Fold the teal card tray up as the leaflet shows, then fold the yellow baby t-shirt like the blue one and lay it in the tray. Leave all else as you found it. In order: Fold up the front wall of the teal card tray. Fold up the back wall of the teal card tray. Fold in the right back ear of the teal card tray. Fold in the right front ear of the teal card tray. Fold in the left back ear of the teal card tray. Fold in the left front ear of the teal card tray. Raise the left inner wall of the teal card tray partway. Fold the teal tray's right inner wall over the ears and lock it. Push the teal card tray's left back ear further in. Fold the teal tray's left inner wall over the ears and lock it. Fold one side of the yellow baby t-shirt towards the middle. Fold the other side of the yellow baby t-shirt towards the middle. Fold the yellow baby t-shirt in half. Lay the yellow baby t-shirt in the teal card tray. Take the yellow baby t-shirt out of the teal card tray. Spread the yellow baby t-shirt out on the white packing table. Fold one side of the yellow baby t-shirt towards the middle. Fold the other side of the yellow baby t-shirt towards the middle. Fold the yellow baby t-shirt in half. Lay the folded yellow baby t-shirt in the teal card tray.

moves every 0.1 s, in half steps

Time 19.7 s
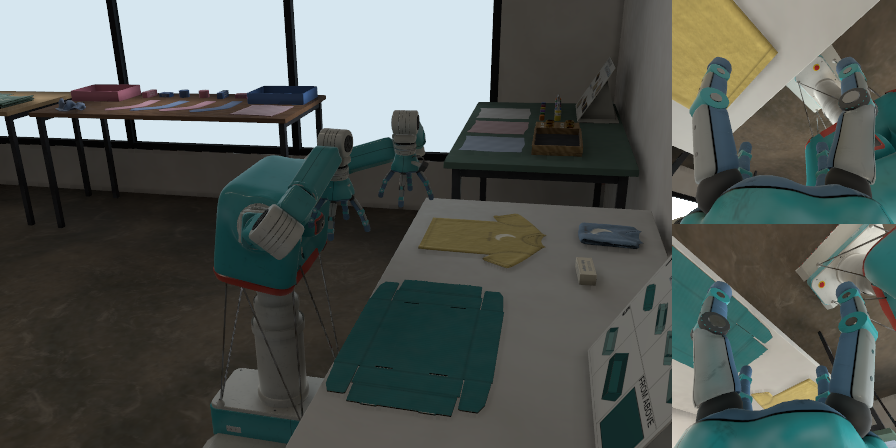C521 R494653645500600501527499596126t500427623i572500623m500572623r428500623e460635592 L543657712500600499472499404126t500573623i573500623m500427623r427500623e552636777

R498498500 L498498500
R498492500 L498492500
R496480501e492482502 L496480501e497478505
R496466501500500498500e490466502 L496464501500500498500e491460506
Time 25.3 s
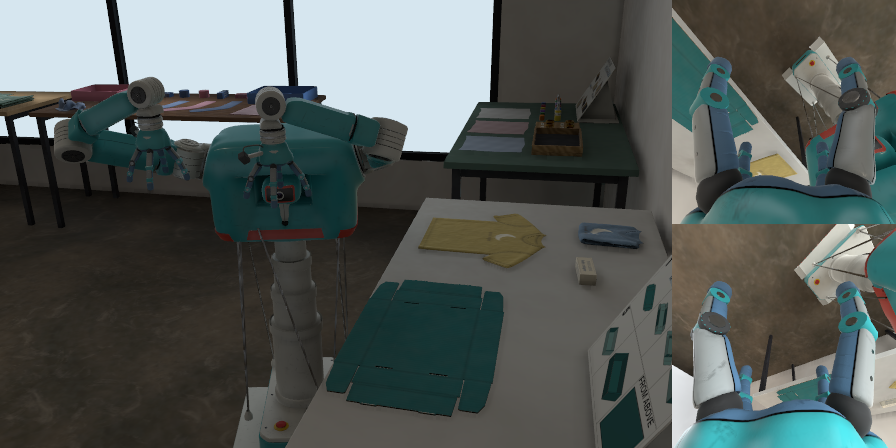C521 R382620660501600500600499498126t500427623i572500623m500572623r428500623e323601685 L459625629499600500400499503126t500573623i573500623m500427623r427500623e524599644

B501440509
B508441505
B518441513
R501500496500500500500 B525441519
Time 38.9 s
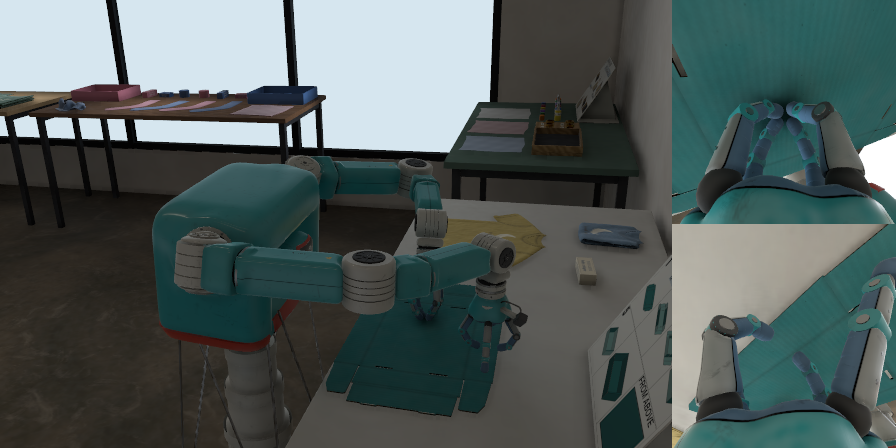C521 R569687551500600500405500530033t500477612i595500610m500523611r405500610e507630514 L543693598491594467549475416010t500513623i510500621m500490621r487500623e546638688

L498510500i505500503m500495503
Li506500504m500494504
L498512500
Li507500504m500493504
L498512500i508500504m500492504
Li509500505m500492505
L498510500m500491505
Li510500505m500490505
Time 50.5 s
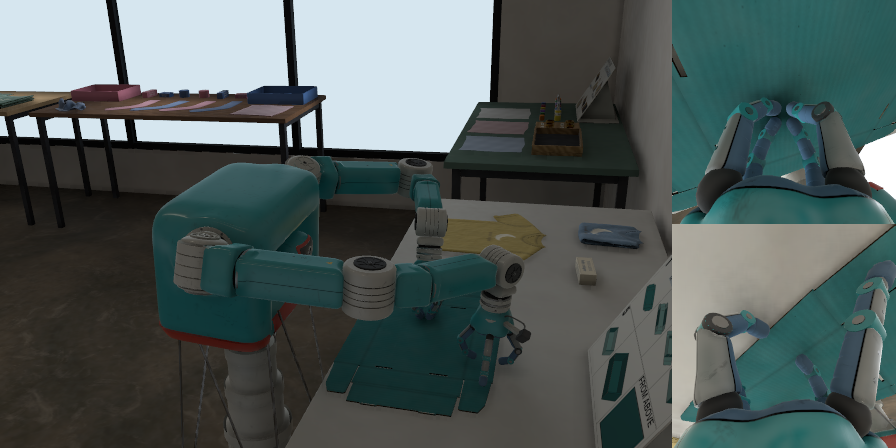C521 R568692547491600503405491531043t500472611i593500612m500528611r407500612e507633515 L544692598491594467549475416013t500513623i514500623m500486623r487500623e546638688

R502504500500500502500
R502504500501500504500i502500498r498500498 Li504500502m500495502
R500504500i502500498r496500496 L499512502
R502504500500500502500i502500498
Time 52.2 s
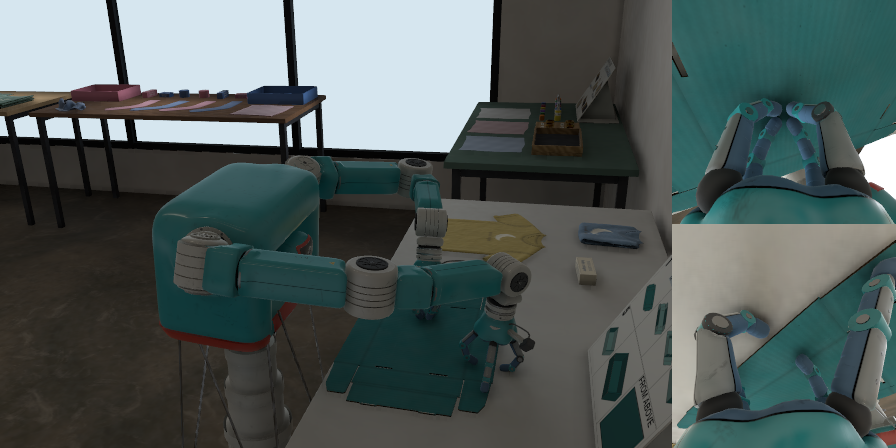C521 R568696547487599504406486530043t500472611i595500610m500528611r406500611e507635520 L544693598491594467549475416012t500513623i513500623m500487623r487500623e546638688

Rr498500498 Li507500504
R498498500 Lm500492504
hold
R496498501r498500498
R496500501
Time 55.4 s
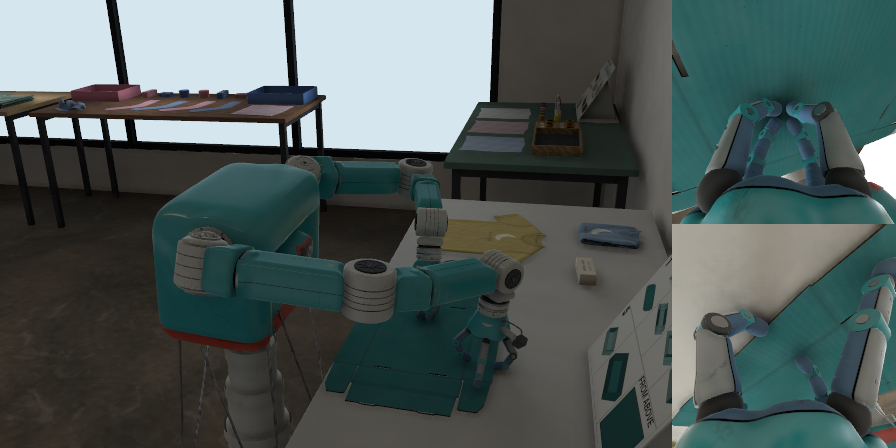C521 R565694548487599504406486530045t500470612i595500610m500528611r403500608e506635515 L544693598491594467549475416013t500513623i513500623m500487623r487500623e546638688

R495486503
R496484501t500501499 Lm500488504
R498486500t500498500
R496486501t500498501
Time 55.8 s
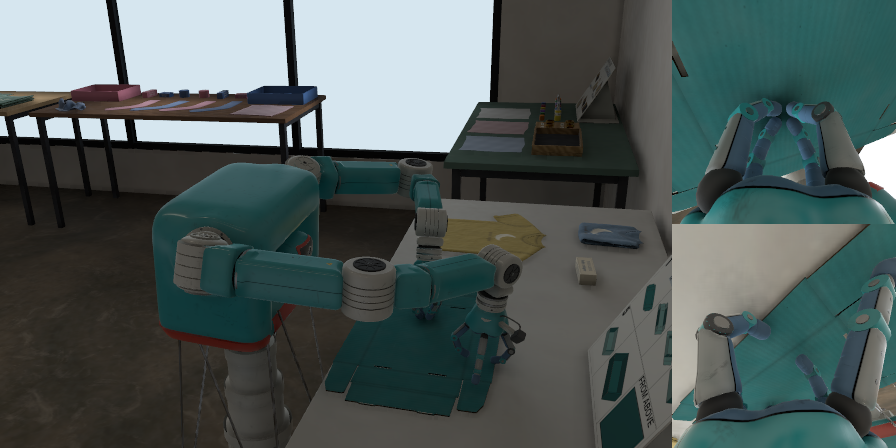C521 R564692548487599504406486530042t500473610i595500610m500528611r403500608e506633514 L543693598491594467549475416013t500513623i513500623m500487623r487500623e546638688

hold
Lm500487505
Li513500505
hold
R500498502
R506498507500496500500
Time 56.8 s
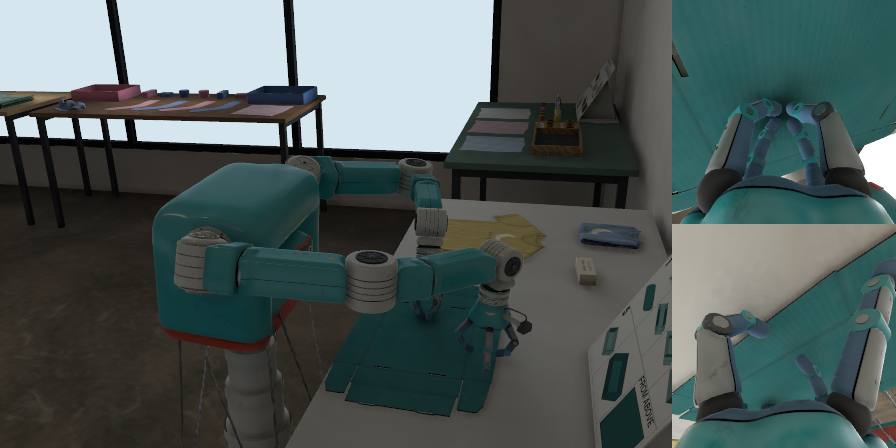C521 R568691553489599502402489516043t500472611i595500610m500528611r403500608e508633520 L543693598491594467549475416013t500513623i513500623m500487623r487500623e546638688

R520502530499474496500 Li514500504
R518502531499476496500
R518504532500476494500
R519506534501484496500
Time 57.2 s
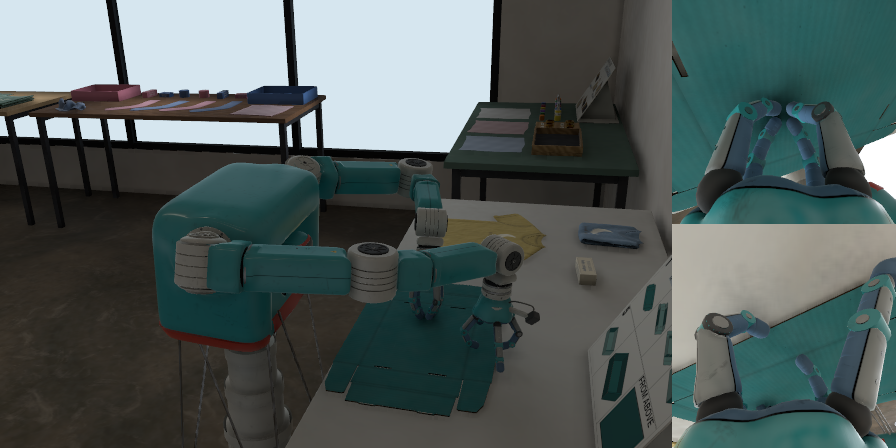C521 R571692559492600500400492500043t500472611i595500610m500528611r403500608e509633531 L543693598491594467549475416013t500513623i513500623m500487623r487500623e546638688

R517508535500492498500 Li513500505
R512506530
R507504519
hold
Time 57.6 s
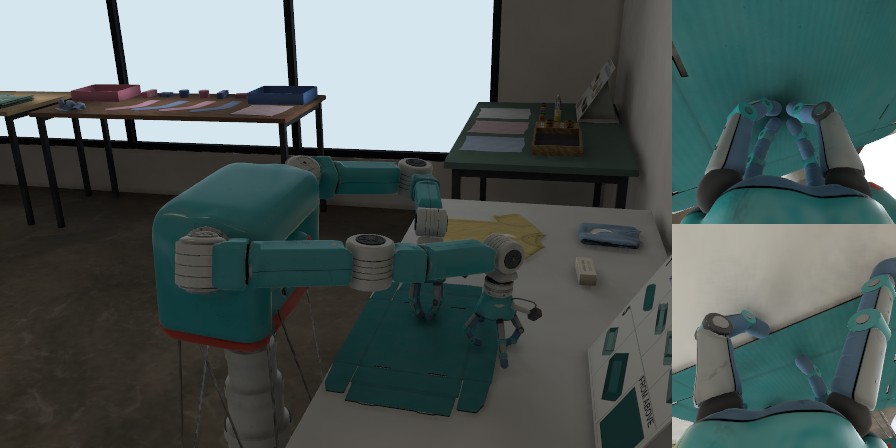C521 R574694565493600500400493497043t500472611i595500610m500528611r403500608e508634544 L543692598491594467549475416013t500513623i514500623m500487623r487500623e546638688

hold
hold
hold
R500500500 Lm500486505
R500502500
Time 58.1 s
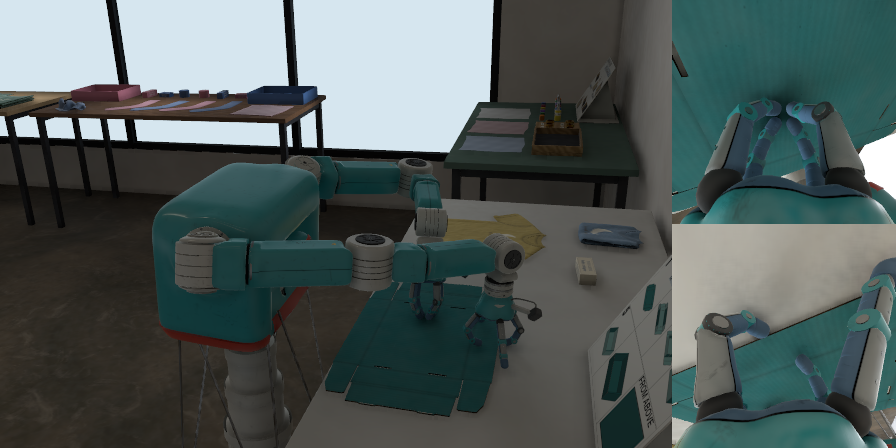C521 R574694565493600500400493497043t500472611i595500610m500528611r403500608e508634545 L543692598491594467549475416013t500513623i514500623m500487623r487500623e546638688

hold
R500502500
R500502500
R500502502
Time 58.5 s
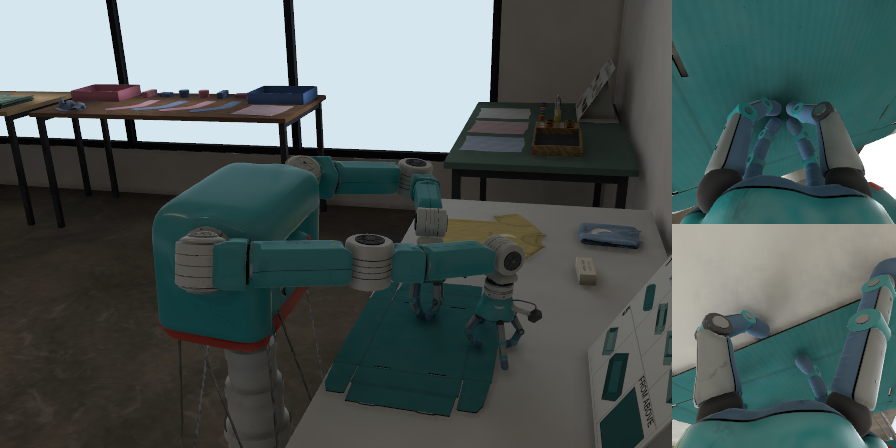C521 R574695565493600500400493497043t500472611i595500610m500528611r403500608e508635546 L543692598491594467549475416013t500513623i514500623m500487623r487500623e546638688

hold
hold
hold
R494498485
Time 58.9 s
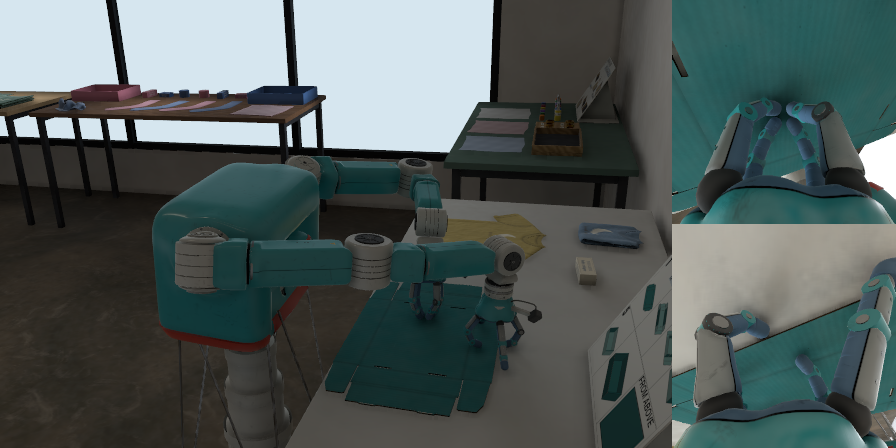C521 R574695565493600500400493497043t500472611i595500610m500528611r403500608e508635548 L543692598491594466549475416013t500513623i514500623m500487623r487500623e546638688

R488500470
R486502460 Li513500505
R486500468
R491498480500498500500
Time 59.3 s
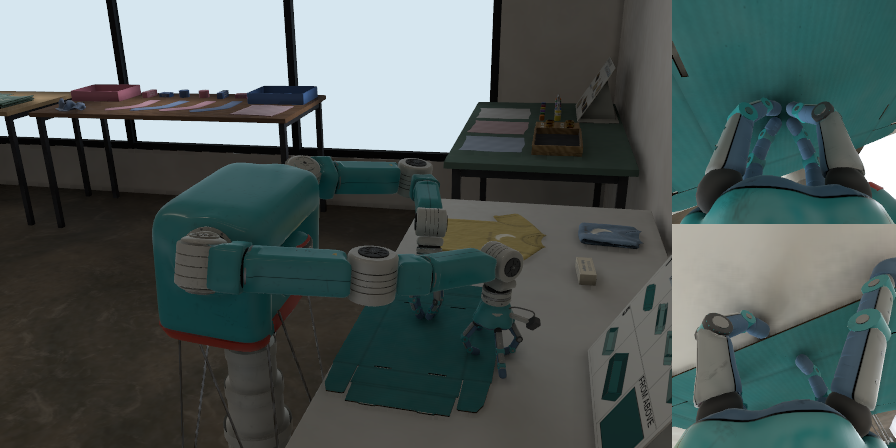C521 R571696558493600500400493497043t500472611i595500610m500528611r403500608e509635531 L544692598491594467549475416013t500513623i513500623m500487623r487500623e546638688

hold
hold
hold
hold
R500500500
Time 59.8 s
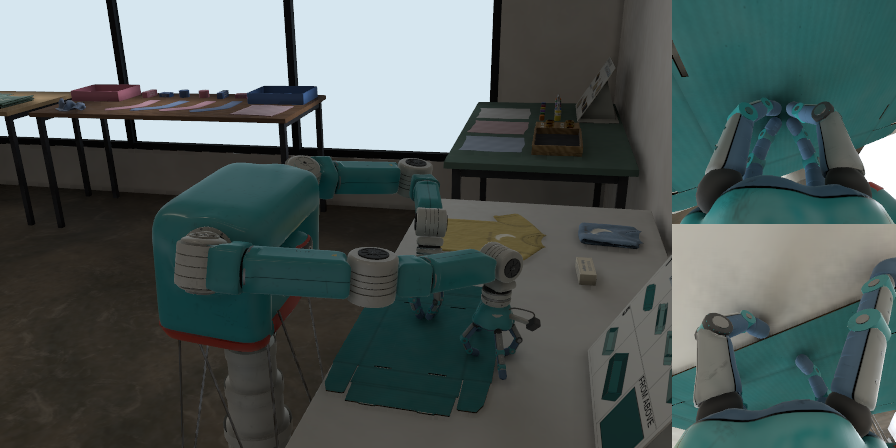C521 R571696557493600500400493496043t500472611i595500610m500528611r403500608e509635529 L544692598491594467549475416013t500513623i513500623m500487623r487500623e546638688

hold
R500502500
R500502500
R500502500
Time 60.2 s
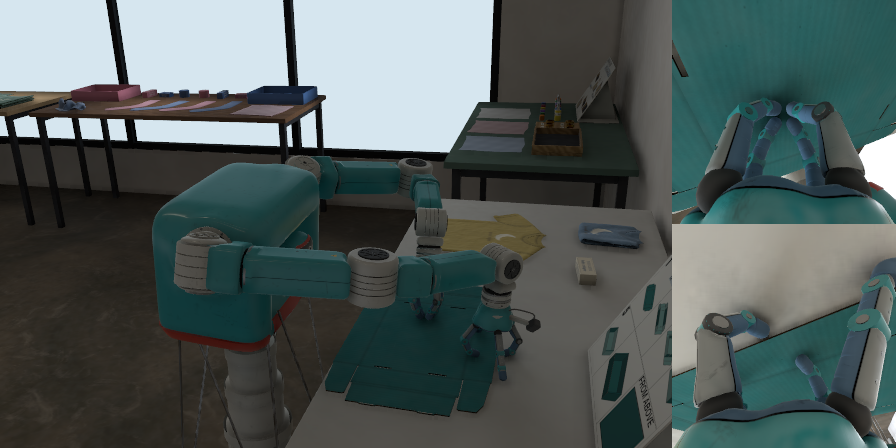C521 R571696557493600500400493496043t500472611i595500610m500528611r403500608e509635529 L544692598491594467549475416013t500513623i513500623m500487623r487500623e546638688

R500502500
hold
R498502500
Rt500499500
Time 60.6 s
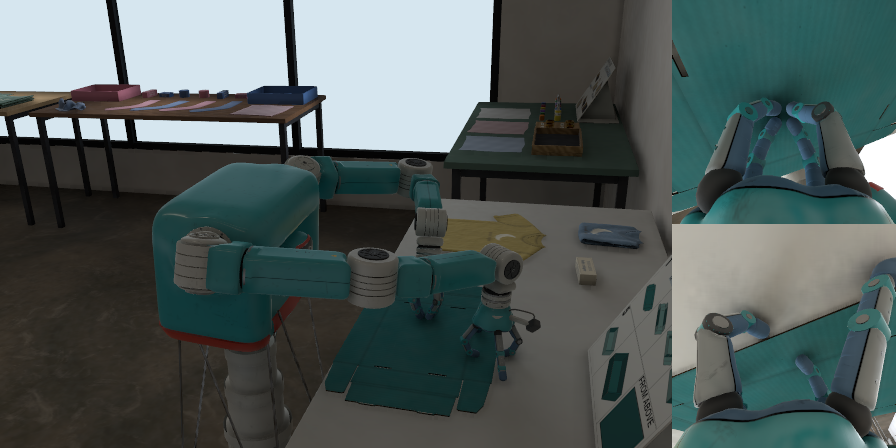C521 R571696557494600500400494496043t500472611i595500610m500528611r403500608e509635529 L544692598491594467549475416013t500513623i513500623m500487623r487500623e546638688

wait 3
Rm500501501
hold
Rt500500501
hold
hold
Rt500499501
R496500501m500501501
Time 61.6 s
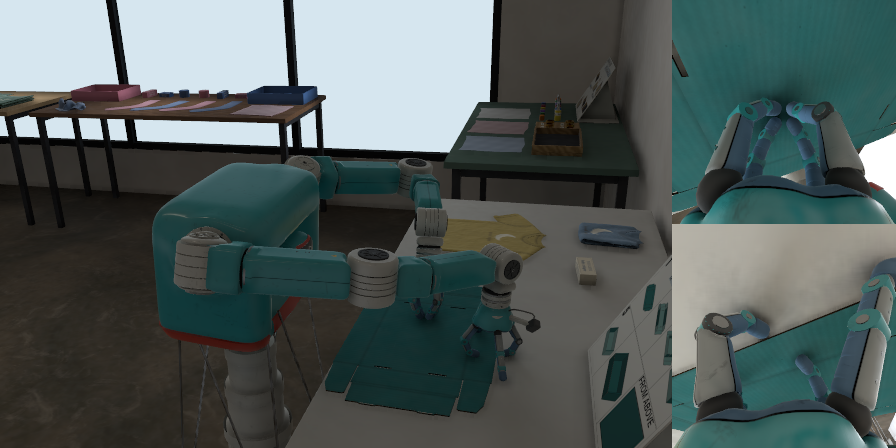C521 R571696557494600500400494496043t500472611i595500610m500528611r403500608e509635529 L543692598491594467549475416013t500513623i513500623m500487623r487500623e546638688

R494500501
R494502501m500501501
R494502501t500500501
R495502503
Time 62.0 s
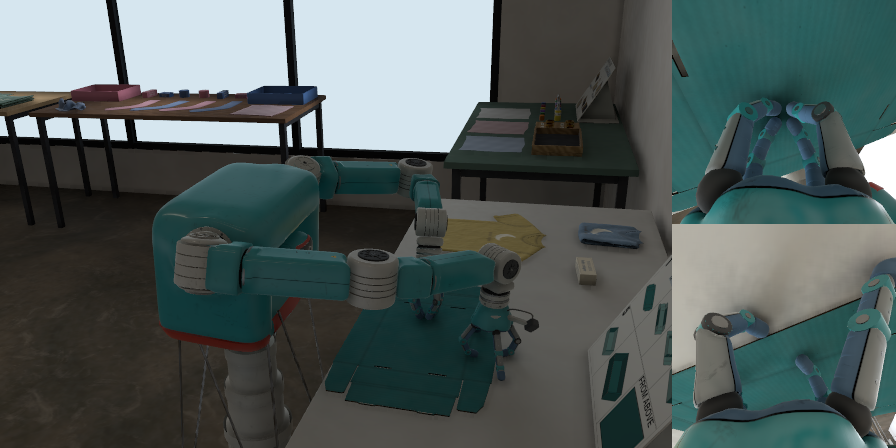C521 R571696558494600499400494496044t500471611i595500610m500528611r403500608e509635528 L544692598491594467549475416013t500513623i513500623m500487623r487500623e546638688

R495502503 Lm500485505
R494502501m500501501 Li512500505
R494502501
R494502501
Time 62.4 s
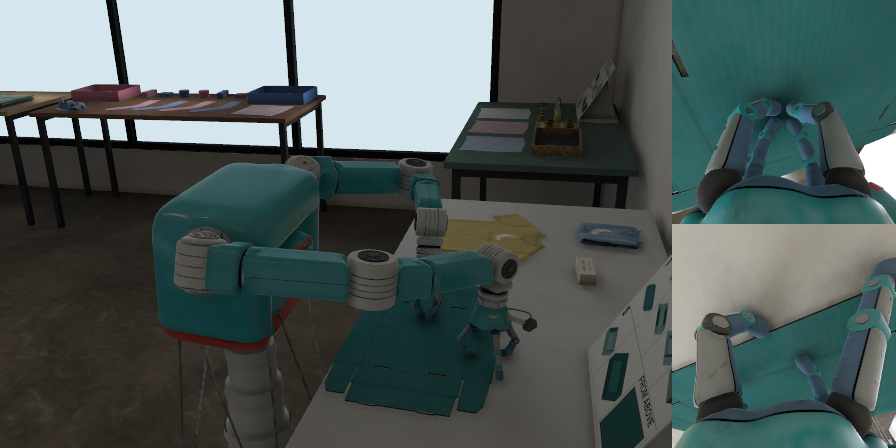C521 R570696558494600499400494496044t500471611i595500610m500528611r403500608e508635527 L544692598491594467549475416013t500513623i513500623m500487623r487500623e546638688

R492502502
Li512500505
R494502501
R494502501500500502500t500499500m500499500
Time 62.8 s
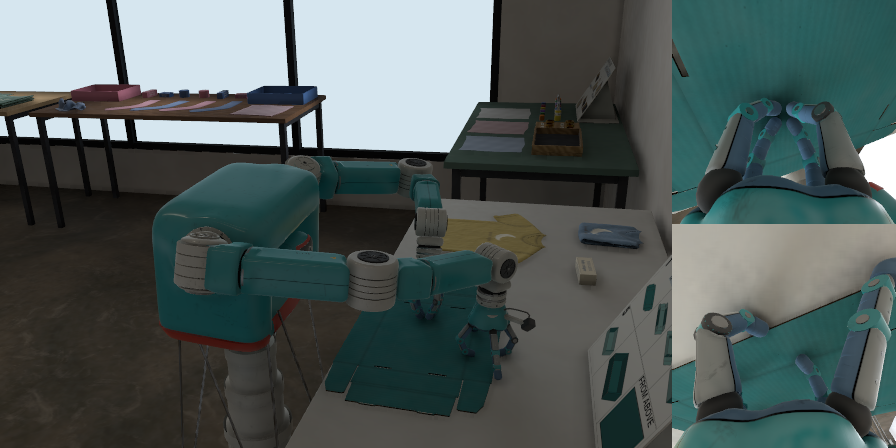C521 R569696558494600499400494496045t500470612i595500610m500528612r403500608e508635525 L544692598491594466549475416013t500513623i513500623m500487623r487500623e546638688

Rt500502499i500500499m500495498r502500502
Rt500505498i498500502m500491496r505500504
Rt500506498i495500504m500491496r505500504 Lm500486505
Rt500502500i503500497m500504501r499500499 L499512502i513500505
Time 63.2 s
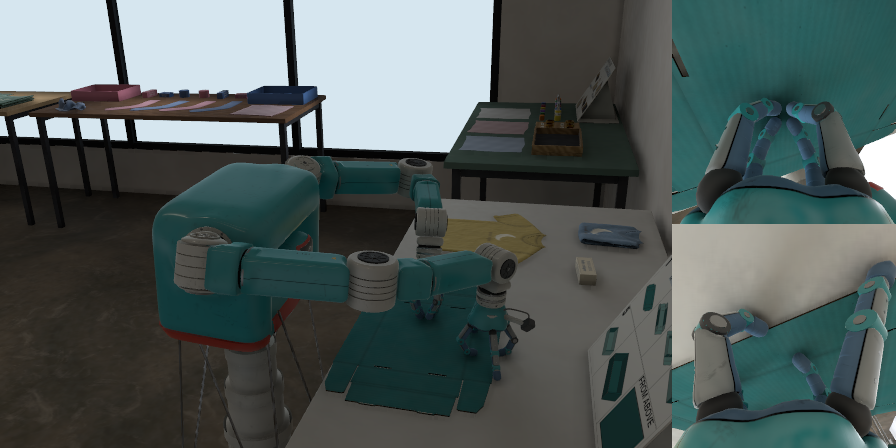C521 R569696558494600500400494496038t500470611i592500612m500521608r406500610e508635525 L544692598491594467549475416013t500513623i513500623m500486623r487500623e546638688

Rt500502500r498500498
Rt500502500r497500498
Rt500503499
hold
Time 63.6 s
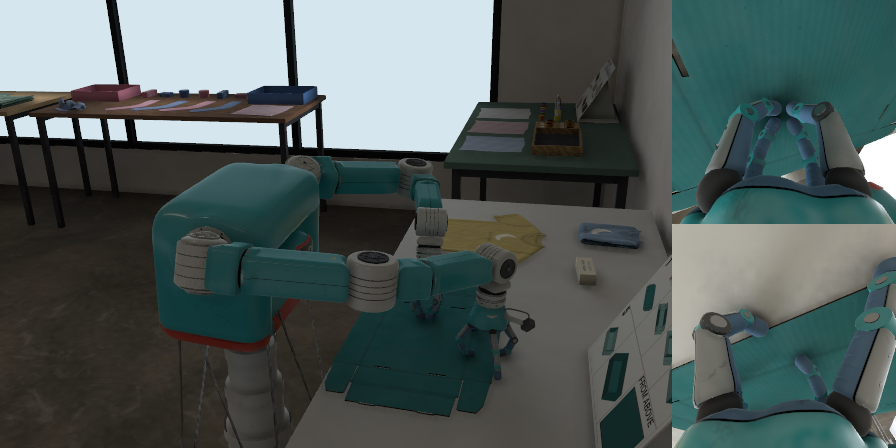C521 R569696558494600500400494496044t500470611i596500609m500528611r403500608e508635525 L544692598491594467549475416013t500513623i513500624m500486623r487500623e546638688

Rt500504499r501500501
R495502503
R493502504501500504500
R491500504502500508500 Li513500504
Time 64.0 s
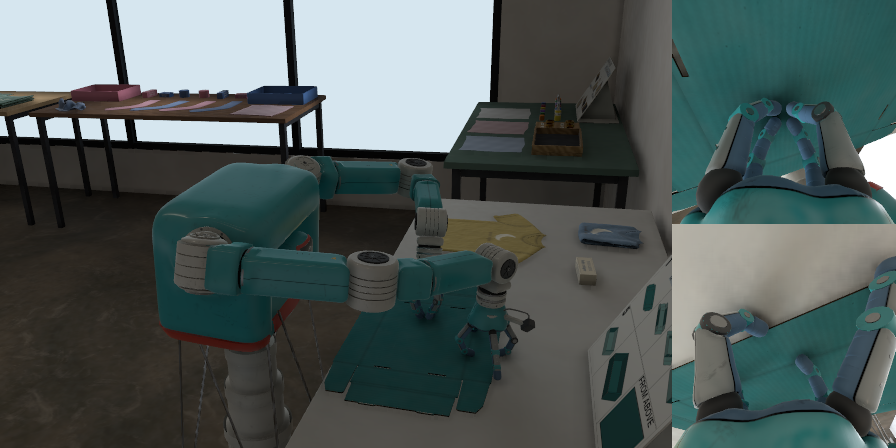C521 R569696558493600500400493497045t500470611i596500608m500528611r404500609e508635525 L544692598491594467549475416014t500513623i514500624m500485624r487500623e546638688

R491498504502498510500t500505499
R493498504502498510500 Lm500488504
R493494506503500512500 L499512502
R493492506503500512500t500506498 Lm500489504
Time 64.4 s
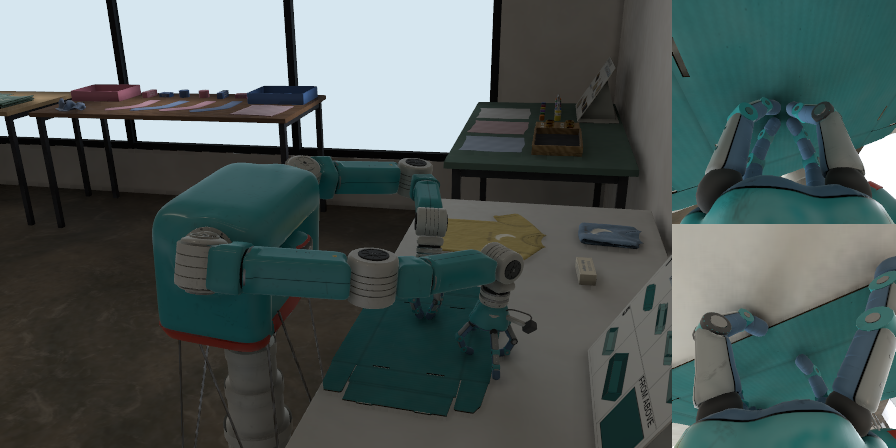C521 R568695558486599502401486497045t500469612i596500608m500528611r404500609e509635529 L543692598491594467549475416015t500513623i514500624m500485624r487500623e546638688

R495490505502498510500t500507498 Li511500504
R493488506t500507497 Li511500503m500490503
R493486506t500507497 Li510500503
R493486506 Lm500491503
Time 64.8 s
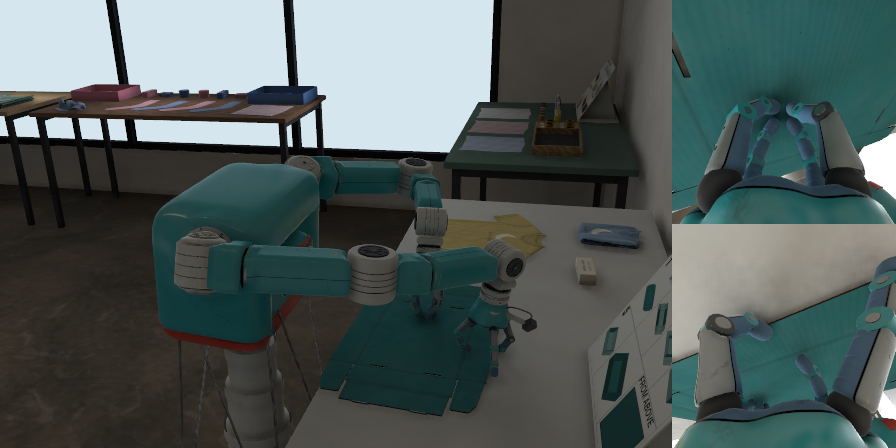C521 R567693559483598502402483496039t500476610i596500608m500528611r404500609e509634531 L543692598491594467549475416016t500513623i516500624m500484624r487500623e546638688

R499488502t500499500 L499512502i509500503m500492503
Rt500496501 Li508500503
Lm500493503
R498498500t500497501 Li507500503
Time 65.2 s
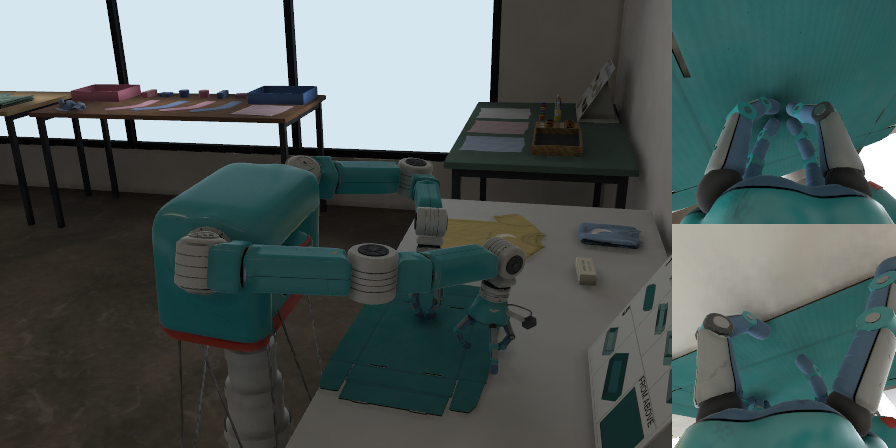C521 R567692559483598503402483496042t500473611i596500608m500528611r404500609e509634531 L543692598491594467549475416016t500513623i515500624m500484624r487500623e546638688

Lm500494503
Li506500503
R500494500 L499510502t500509500i516500502m500485502r492500500
R502488500 L499506502t500517500i526500500m500475501r483500500
R502480500 L499498502t500524500i538500497m500463498r476500500
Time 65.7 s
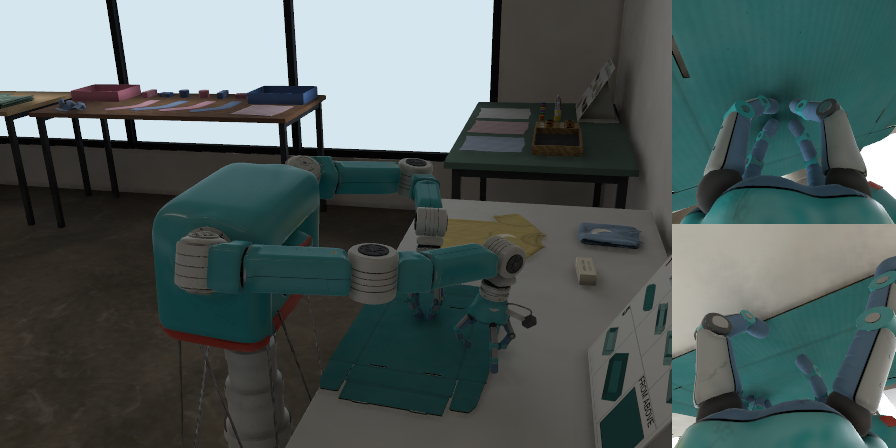C521 R567691559483598503402483496043t500471611i596500608m500528611r404500609e509633531 L543692598491594467549475416027t500521623i520500623m500481623r480500623e546638688

R502474500 L499490504t500526500i547500495m500453495r473500500
R502474500500502498500 L499488502502498500500t500527500i550500490m500449490r471500500
R502482500499506494500 L499492502504500499500t500527500i549500485m500450485r471500499
R501490498498508492500 L498496500506502499500t500526500i544500482m500459485r471500499
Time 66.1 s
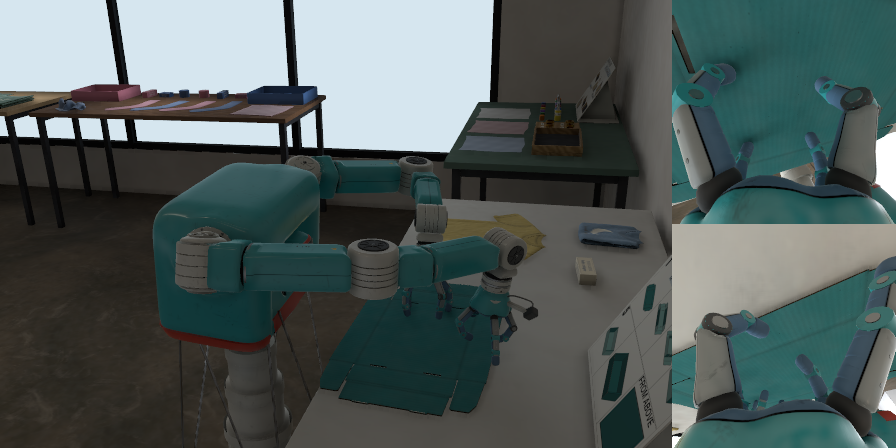C521 R568687559484599503401484497043t500471611i596500608m500528611r404500609e509631529 L543690598491594468549476416103t500550624i567500618m500434619r452500624e547636688

R500494498498508492500 L500494498508502498500i508500503m500493503
R500494498498508492500 L500496498510500498500t500509499i490500508m500510508
R501494498498510492500 L498496500508500498500i479500513m500519511
R501494496498510492500 L498496499507502496500m500513507
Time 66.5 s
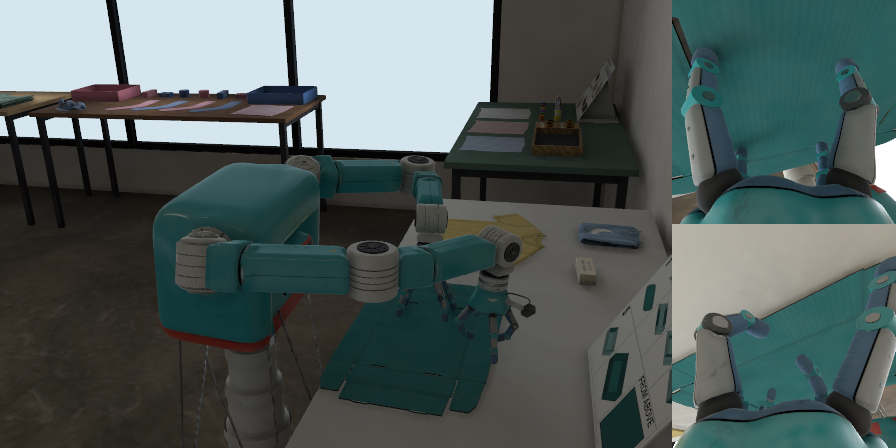C521 R568686558490600502401490504043t500471611i596500608m500528611r404500609e509630525 L543690598492596474548481414126t500572623i579500620m500421620r427500623e548635685

R501494496500508492500 L498496499507502496500i493500503
R499494494500508492500 L498496499508502498500
R500494494498508492500 L500496498508502498500
R501494496498508492500 L500496498508502498500
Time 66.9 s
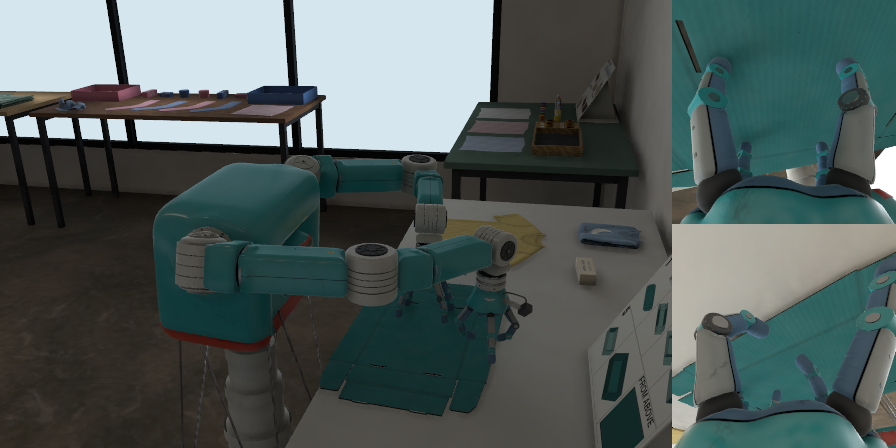C521 R569686557496600501401496511043t500471611i596500608m500528611r404500609e508629520 L543690598493598480546485413126t500572623i573500623m500427623r427500623e548633681

R500494494498510492500 L498498499509500496500
R500494494498510492500 L498498499509500496500
R500496494498508492500 L498496499508502498500
R500496494498508492500 L500496498508502498500
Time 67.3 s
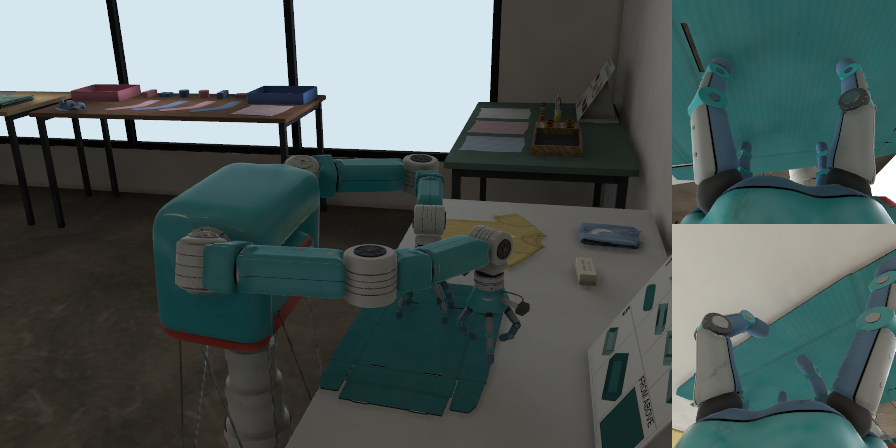C521 R570685555502600500402502518043t500471611i596500608m500528611r404500609e507628517 L543689598495599486545490412126t500572623i573500623m500427623r427500623e549632678

R500496492498508492500 L500498498508502498500
R500494490498510490500 L497498497508502498500
R500496492498510492500 L497496497507502496500
R502496491498508492500 L498496499507500496500
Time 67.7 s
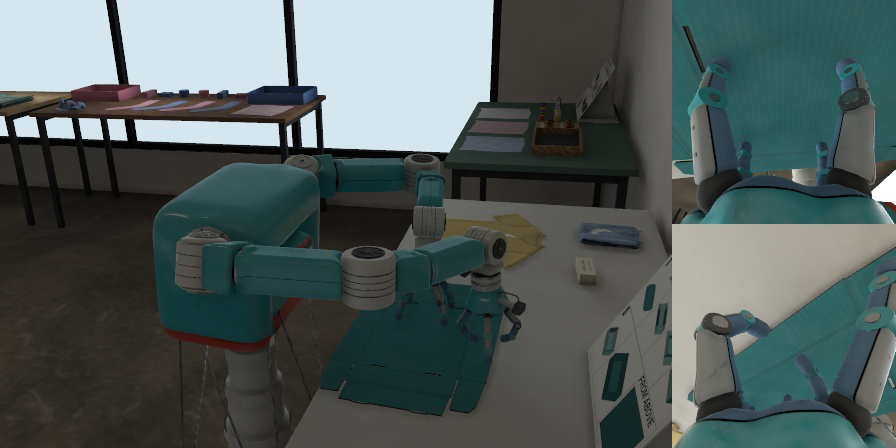C521 R570685553508600498403509524043t500471611i596500608m500528611r404500609e506627513 L543689597497600492544494410126t500572623i573500623m500427623r427500623e549631674

R501496489498508492500 L500498498508500498500
R501496489498508492500 L499498496508502498500
R500498490498508492500 L497496497508502498500
R500498492498508492500 L497496497507502496500
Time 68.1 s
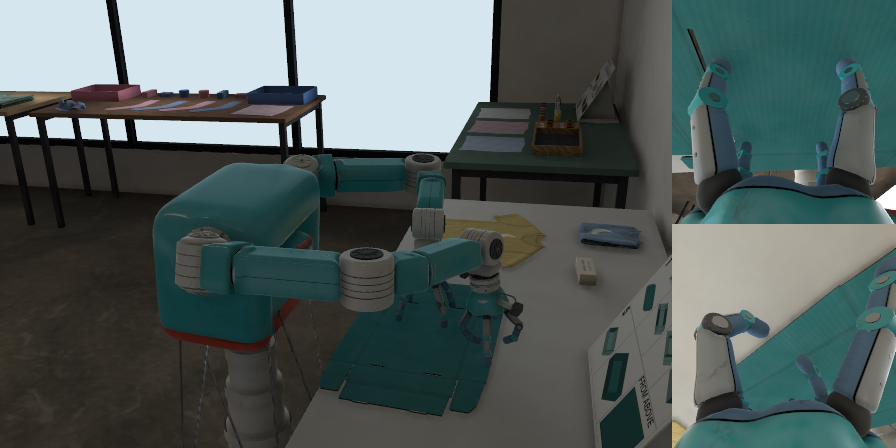C521 R571684551514599495406514530043t500471611i596500608m500528611r404500609e505627510 L543689597498600498543499410126t500572623i573500623m500427623r427500623e550630670

R500498492499506494500 L498498499505500497500
R499496496499504496500 L498498500504500499500
R500496498
hold
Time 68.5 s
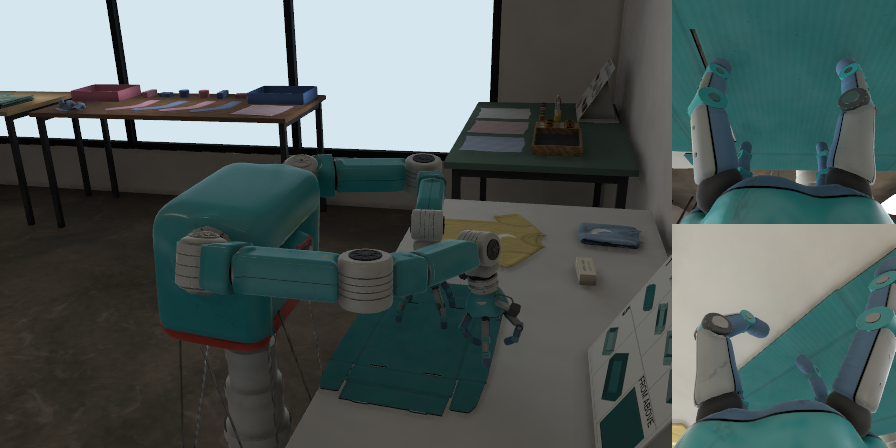C521 R571684550517598494407518533043t500471611i596500608m500528611r404500609e505627509 L543689597499600501543501410126t500572623i573500623m500427623r427500623e550629668

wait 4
R496496501
hold
hold
hold
Rt500503502i497500503m500500502r503500503
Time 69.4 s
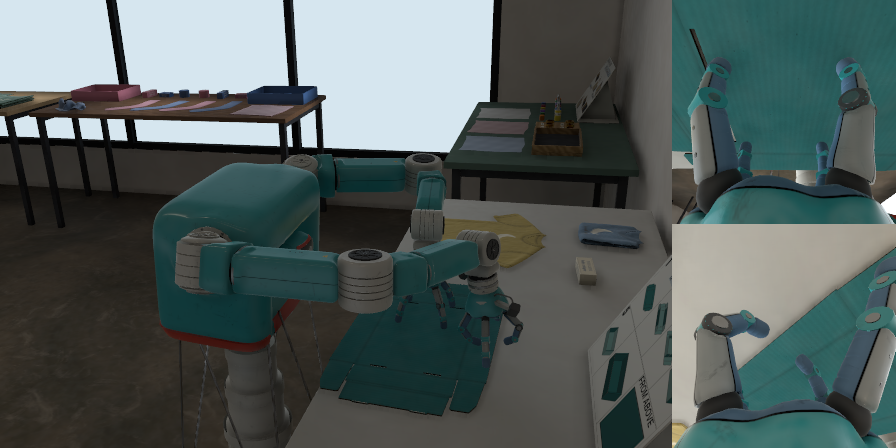C521 R571684550517598494407518533043t500471611i596500608m500528611r404500609e505626509 L543689597499600501543501410126t500572623i573500623m500427623r427500623e550629668

Rt500516506i485500511m500498509r517500512
Rt500531507i451500523m500493516r547500522
Rt500542500i433500520m500492516r566500519
Rt500538492i438500511m500490510r561500510
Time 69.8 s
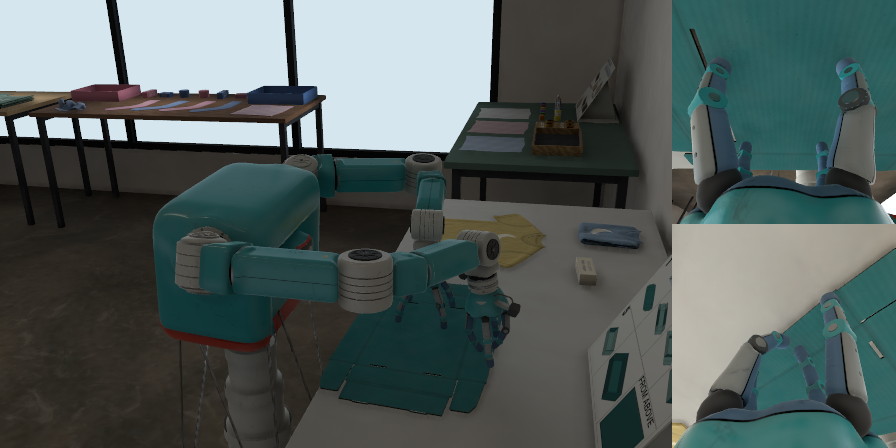C521 R571684550517598494407518533005t500507619i547500632m500526629r453500631e505626509 L543689597499600501543501410126t500572623i573500623m500427623r427500623e550629668

hold
hold
Rt500503498i491500498m500495499r509500498
Rt500497502i490500493m500487492r512500492
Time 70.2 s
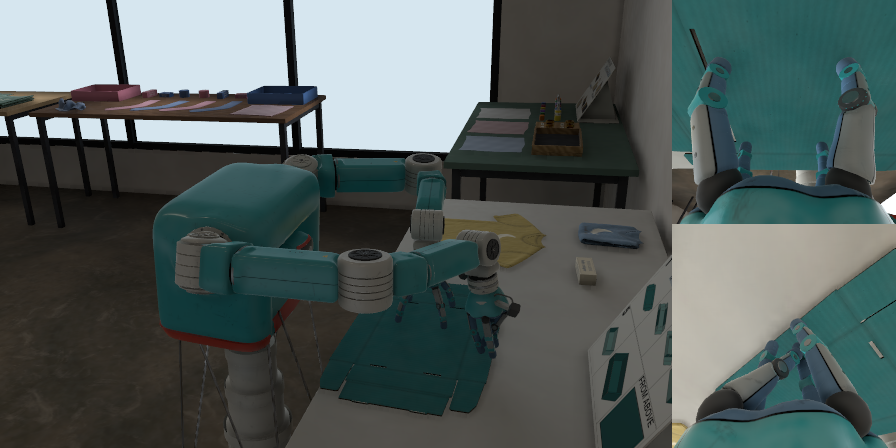C521 R571684550517598494407518533000t500519614i518500630m500524631r482500630e505626509 L543689597499600501543501410126t500572623i573500623m500427623r427500623e550629668

Rt500491505i495500479m500490479r505500480
Rt500483509i502500466m500496465r497500467
Rt500484507i508500470m500499467r491500471
Rt500487506m500497473
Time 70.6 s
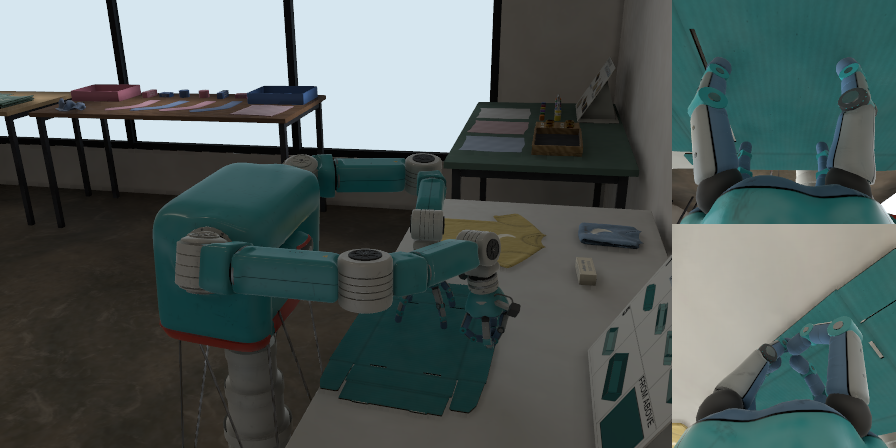C521 R571684550517598494407518533000t500505621i515500597m500518599r485500597e505626509 L543689597499600501543501410126t500572623i573500623m500427623r427500623e550629668

Rt500494502i505500494m500502491r496500493
Rt500496502i503500498m500502497r497500497
Ri502500497m500501497r498500497
Rm500500497 L500500500
L500506500
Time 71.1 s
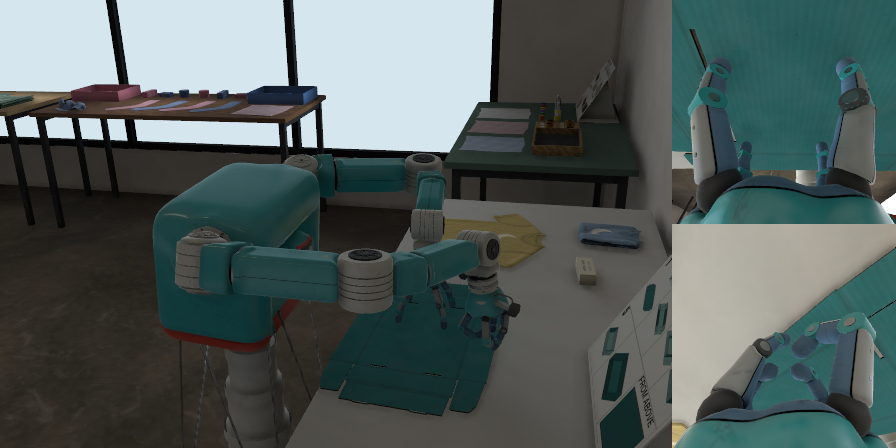C521 R571684550517598494407518533006t500500623i519500591m500520591r481500591e505626509 L543690596499600501543501410126t500572623i573500623m500427623r427500623e550629668

L498510500
L498512500
L498512500
L498512500
